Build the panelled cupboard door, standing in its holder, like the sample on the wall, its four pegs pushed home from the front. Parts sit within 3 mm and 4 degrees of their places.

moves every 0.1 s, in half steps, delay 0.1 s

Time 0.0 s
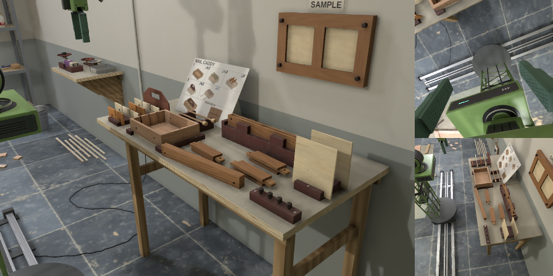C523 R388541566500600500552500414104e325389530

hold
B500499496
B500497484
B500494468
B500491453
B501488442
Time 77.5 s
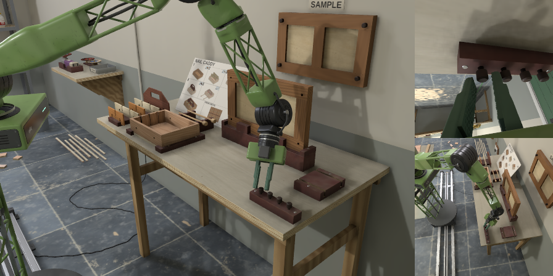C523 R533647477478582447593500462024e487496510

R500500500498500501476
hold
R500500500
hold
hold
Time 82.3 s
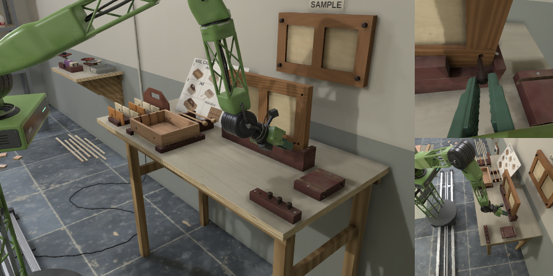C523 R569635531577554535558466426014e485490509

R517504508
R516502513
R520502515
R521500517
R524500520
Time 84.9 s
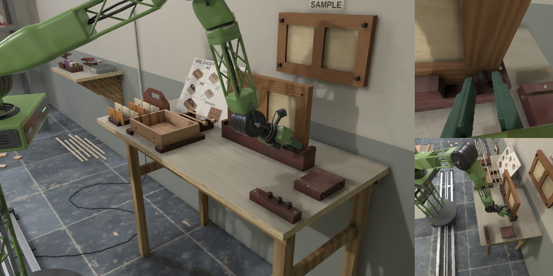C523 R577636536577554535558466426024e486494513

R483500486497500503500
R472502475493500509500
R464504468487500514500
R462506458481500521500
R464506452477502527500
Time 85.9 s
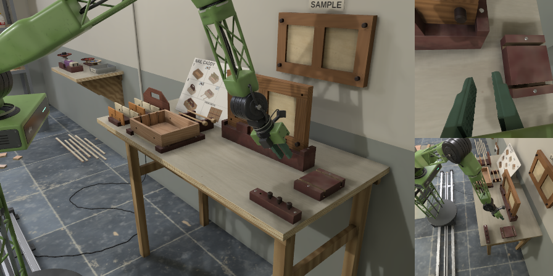C523 R562638516553584513568467435024e480481508

R473502442474502531500
R474498444474502531500
R473498442474502531500
R475498443474502531500
R475498441477504532500
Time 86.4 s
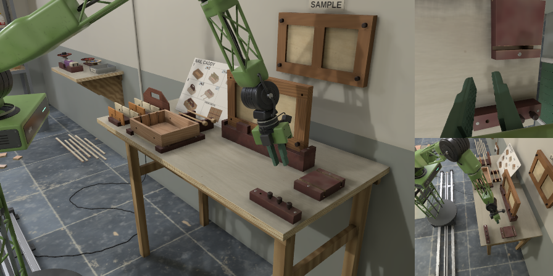C523 R554638500528596491576472442024e478478507

R475496441477504532500
R473496442477504532500
R472498445478506534500
R472498445478506534500
R472502445478506534500
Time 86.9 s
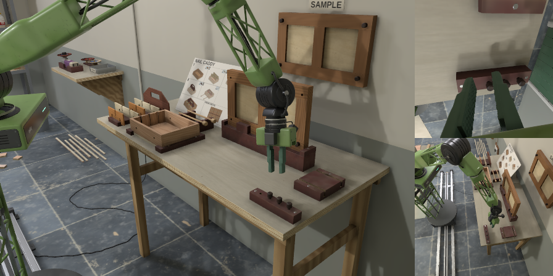C523 R547637485498596471580484443024e480481505

R473502448479506533500
R476510454481506532500
R478516464483506531500
R484516479486504523500
R491512489491502515500
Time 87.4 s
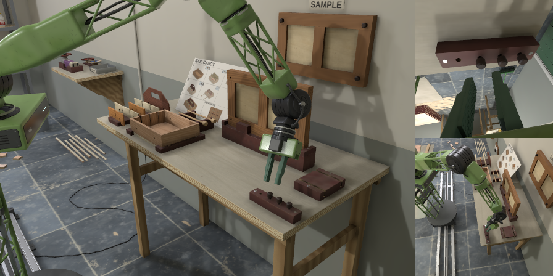C523 R540639473470585457580498440024e486494503

R494506496495502509500
R499504498
R500500500500500500500
hold
R500502500
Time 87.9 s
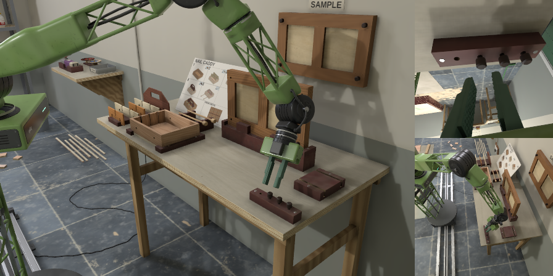C523 R539640472465582454580500440024e488499503

R500508500
R499512498
R498516496
R498522494
R496522495
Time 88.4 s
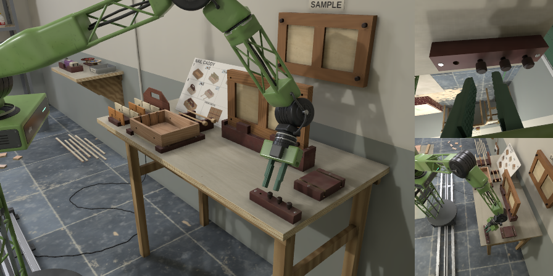C523 R539643472465582455580500440024e489500503

R496518495
R498512496
R499508498
hold
hold
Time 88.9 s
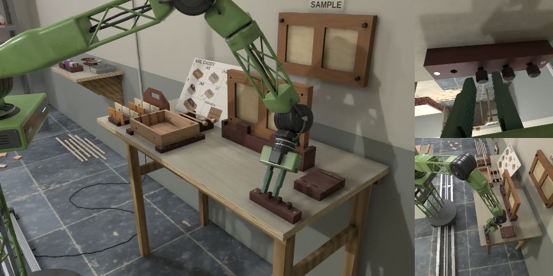C523 R538647471465582454580500440024e490503502

R500500500498500501476
hold
hold
hold
hold
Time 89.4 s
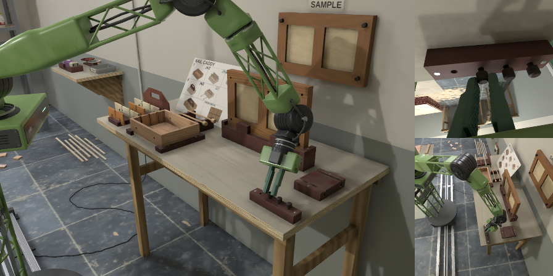C523 R538647471465582454580500440015e490504503

hold
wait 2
R500492500
R501482502502500499500
R501468506502500495500
R499460513504500489500
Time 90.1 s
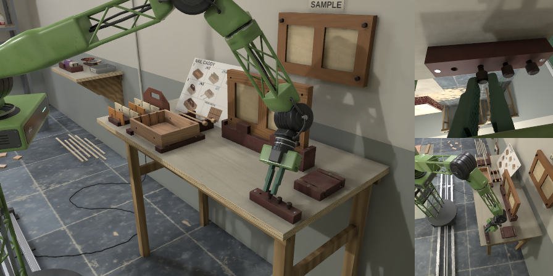C523 R538645471465582454580500440014e489502502

R494460537507500482500
R488468562513498475500
R480482585516498471500
R477492599519500468500
R476498606523500468500
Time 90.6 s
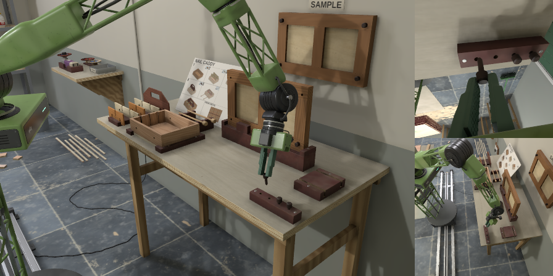C523 R536637483482590461579490440014e482485508

R476496606524502470500
R475498604527502471500
R475500604527504473500
R475500604530504474500
R475500604531504476500
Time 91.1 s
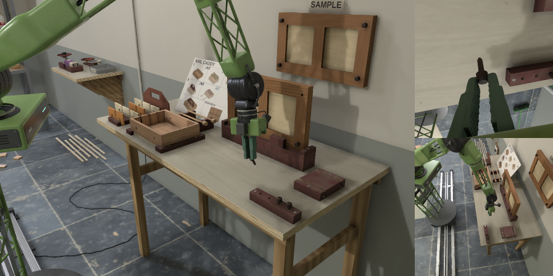C523 R529636511508598481574482436014e474470519

R476500606532506478500
R475498604532506479500
R473500603533506481500
R470500602534508483500
R471500604535508485500
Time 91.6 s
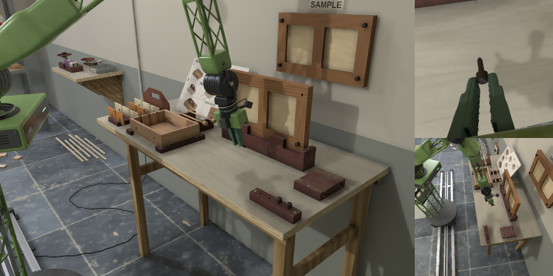C523 R523636539528596508567487427014e469465529

R475498603537506484500
R476496602538506486500
R476496600536506489500
R476496600537506490500
R477496599539506490500
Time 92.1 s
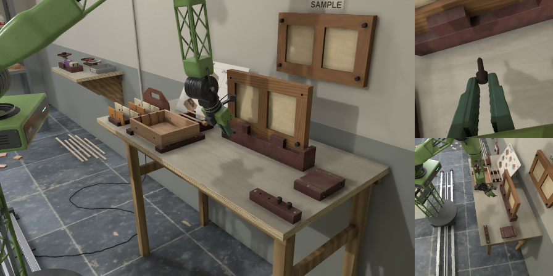C523 R516634567541584535561503421014e469467540

R479494598540504491500
R483494597538504492500
R491494589536504493500
R499494579534502492500
R506496554525502493500
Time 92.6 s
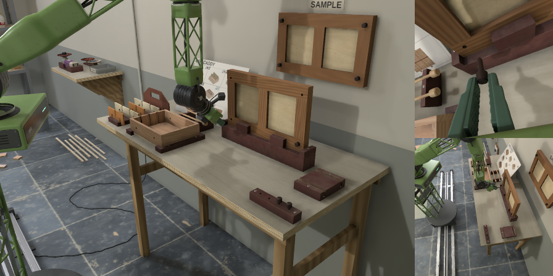C523 R510632593549564559559526423014e471476553

R510498533517502495500
R508498514
R503500503504500498500
hold
hold
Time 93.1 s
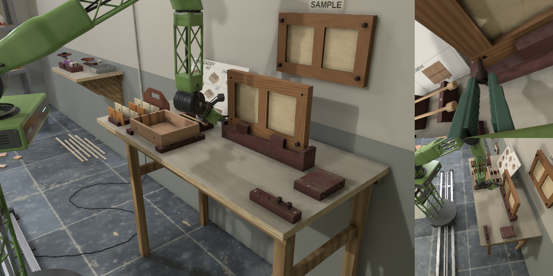C523 R512631601552554567559534427014e473482557

hold
hold
R501506502
R503512503501502497500
R506518504
R507520506501504497500
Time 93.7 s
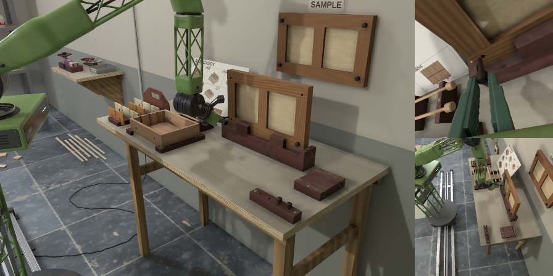C523 R512633601553553567559534427014e473484557

R509516507
R511512510502502499500
R514506513
R517502514
R520500515
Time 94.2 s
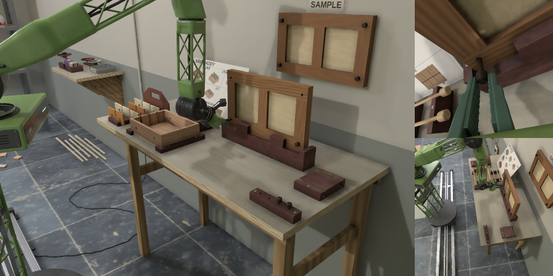C523 R515637604554552566558534426014e475488560

R522500516
R526500519
R523500518
R519500514
R513500510
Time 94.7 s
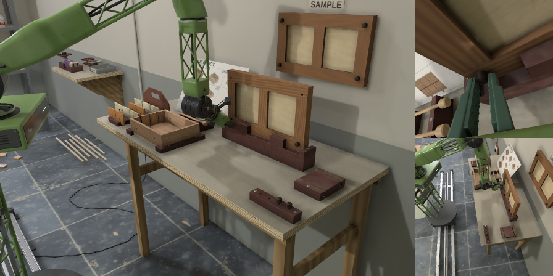C523 R520636608554552566558534426014e475489562

R513500510
hold
R509500507
R506500504
R503500501
R499500498
hold
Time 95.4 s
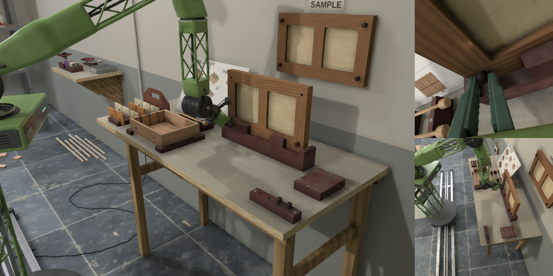C523 R520636608554552566558534426014e474489562

hold
R499500498500500500510
hold
hold
hold
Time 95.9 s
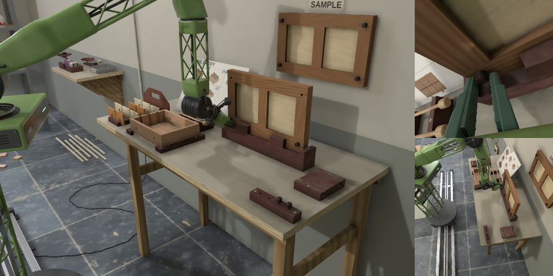C523 R520636607555551566558534426024e475489562

hold
hold
R491500493
R482500484496500502500
R476502465490498502500
R475504448483498505500
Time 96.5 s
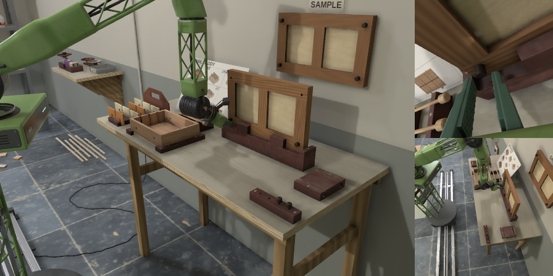C523 R517637605554553565558533425024e474488561

R486506428473496507500
R500506415466496508500
R513506405464496507500
R521506404462496508500
R527504401463496510500
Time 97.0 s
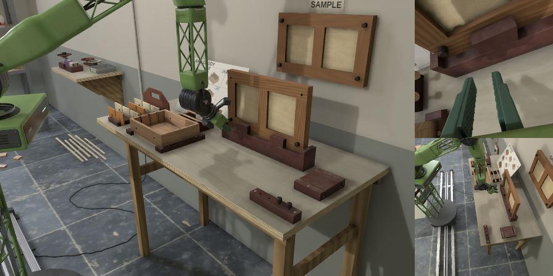C523 R517638583549572550559515421024e473479550

R526502399463494510500
R525502398464494511500
R528500399464494513500
R530500398464494513500
R529502396462494514500
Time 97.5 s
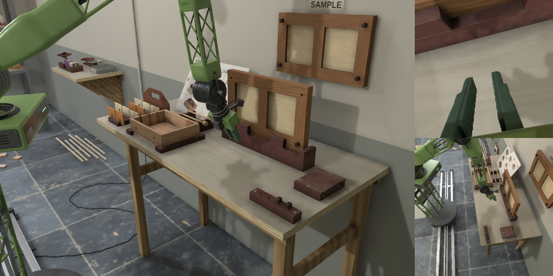C523 R524639556538589526563495422024e472471536

R529500396463494516500
R529498396467494519500
R531498395469494520500
R530498393468494521500
R532496392468494522500
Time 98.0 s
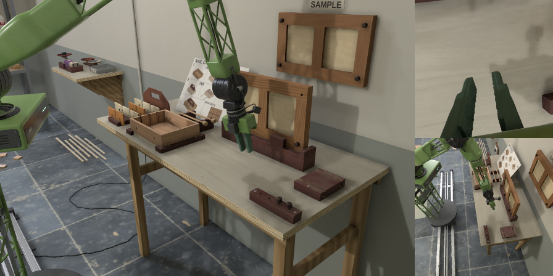C523 R531639528523597499569483430024e473470525

R532496392471494523500
R529498391472496525500
R529498391472496525500
R529496391473498527500
R529496391476498530500
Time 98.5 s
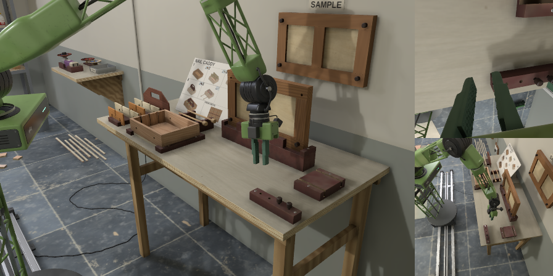C523 R538638499501597474577483438024e477476515

R529498390479500531500
R526502393479500531500
R521508402480502530500
R514516416484502529500
R508518442490500522500
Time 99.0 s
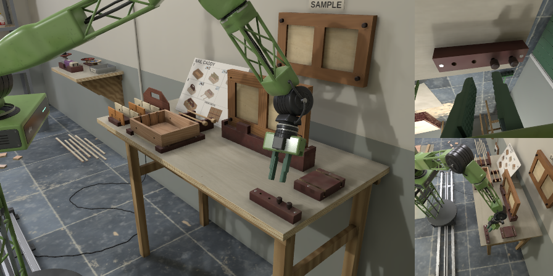C523 R544638471474587458580495440024e485492503

R502516469494500516500
R499508487
hold
hold
hold
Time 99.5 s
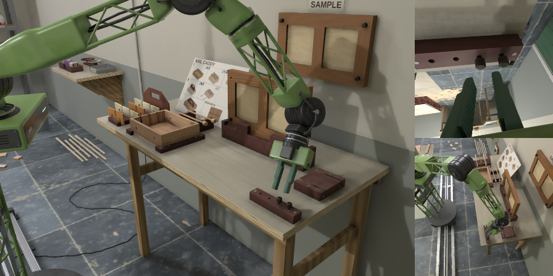C523 R545640465466582455580500440024e489503498

hold
hold
R500506500498500501500
R499512498
R497520497
R496520495
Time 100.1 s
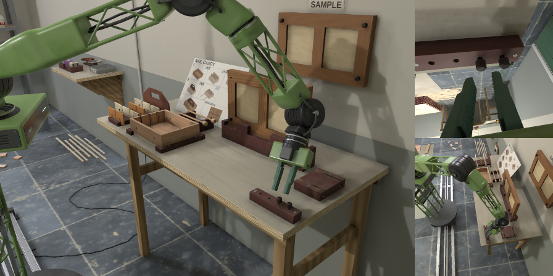C523 R545642465465582454580500440024e490504499

R496522495
R497518497
R497512497
R499508498
hold
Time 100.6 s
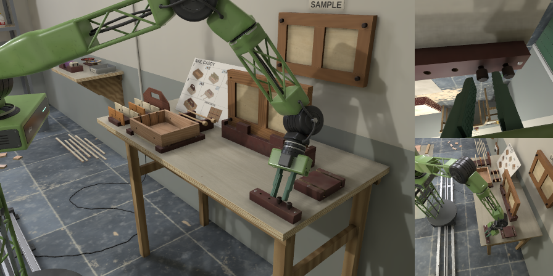C523 R544647464465582454580500440024e491507498

hold
R500500500500500500476
R500500500
hold
hold
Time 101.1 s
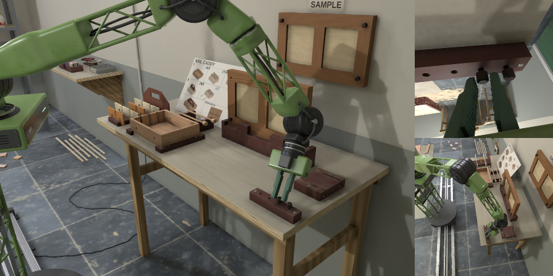C523 R544647464465582454580500440015e491507498

hold
hold
hold
hold
R500492500
R500484500
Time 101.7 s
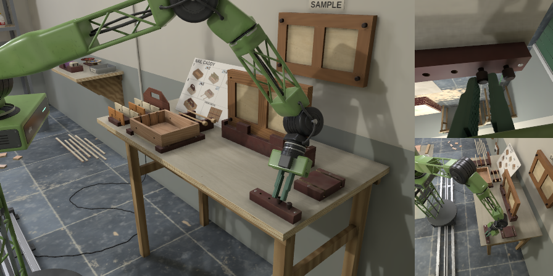C523 R544647464465582454580500440014e491507498

R501470502501500497500
R502460506503498492500
R506450515507498482500
R513448525510496474500
R515450539513494468500
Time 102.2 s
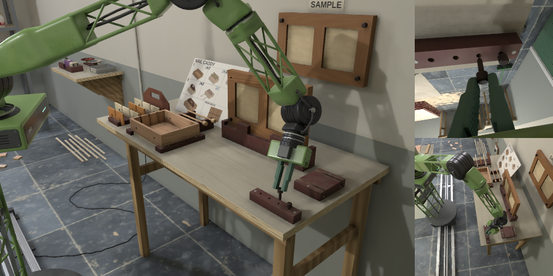C523 R545639465471585456580496440014e487497498

R517454549514494468500
R517456554516494467500
R518458556518494466500
R516458558520494465500
R517456560521496467500
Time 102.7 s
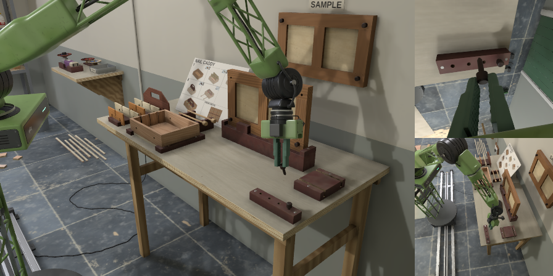C523 R549626478501594467580479443014e477476502

R519458559521496469500
R519458559521496469500
R517456560521496469500
R515456561521496469500
R515458561524496470500
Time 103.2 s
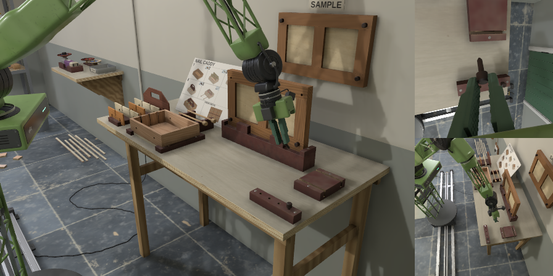C523 R554615494530594485574467441014e468461505

R515456561525496472500
R515454559525496472500
R515456561527496471500
R515456561527496471500
R516456563527494473500
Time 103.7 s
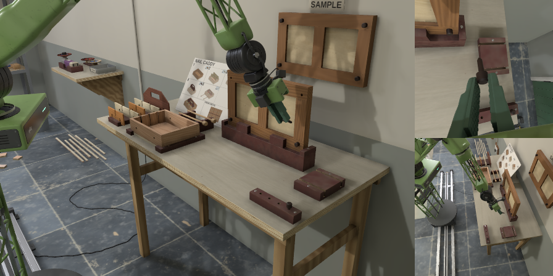C523 R558602510555584507566462435014e461452507

R516454563527494473500
R519456559527494473500
R522462556526494475500
R526470550525494478500
R522480536521496482500
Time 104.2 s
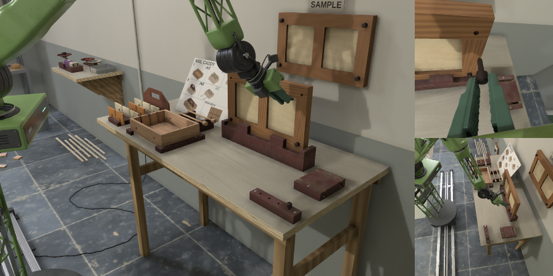C523 R563591526572564528560463429014e459450509

R518488523512498488500
R509494511507498495500
hold
hold
hold
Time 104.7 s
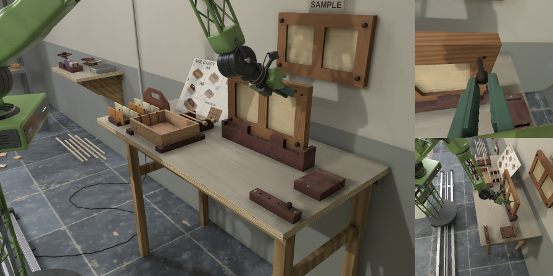C523 R567588532576554536559466426014e462453509

hold
hold
hold
R502502499
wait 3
R501504497
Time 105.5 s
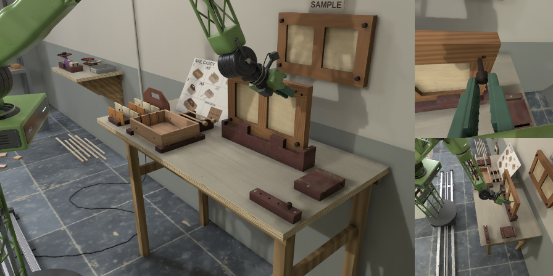C523 R567588532576554536559466426014e462453509

R505508496499500498500
R511514495501500497500
R515516495
R515512500
R516506506
